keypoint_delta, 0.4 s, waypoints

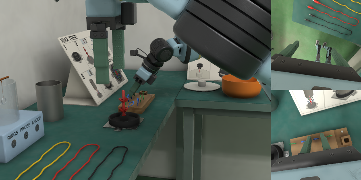R -24 369 1346, -56 82 16, 27 0 96, 31. L -45 124 617, 0 100 0, 17 0 99, 110. Base. Camera 416, -1 26 97, 100 2 0

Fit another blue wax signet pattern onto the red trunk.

R501500500501500504498500495 L500500500
